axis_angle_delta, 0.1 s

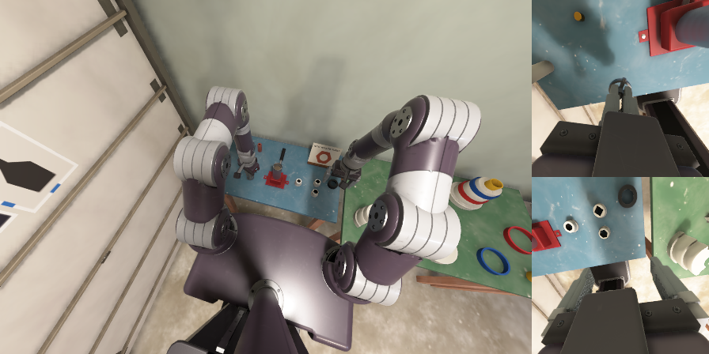R 413 -183 909, 0 0 -100, 0 -100 0, 94. L 399 215 796, 0 0 -100, -40 -92 0, 9. Base. Head 16 62. Camera 5 18 1592, 45 13 -88, 27 -96 0

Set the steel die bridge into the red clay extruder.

right position: 0.0 0.0 0.0
left position: 1.5 -2.9 4.3; rotation: -0.02 0.00 -1.00 16.0; gripper: 0.0
base: 0.0 0.0 0.0
head: -0.1 -0.1
